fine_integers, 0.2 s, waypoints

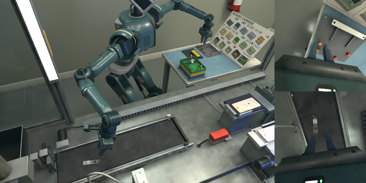R 193 -745 70, -26 -22 -94, -67 74 1, 32. L 417 513 17, 1 -1 -100, 82 -57 1, 21. Base. Camera 555 -1099 894, -31 65 -69, 90 43 -1
19294,-74494,6964,10056,-26216,1670,3195,41694,51334,1730,27761,14528,43,2117,0,0,0

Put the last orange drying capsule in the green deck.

17933,-77751,5303,8110,-26782,1448,3195,41686,51339,1730,27762,14530,41,2117,-18,3,-1
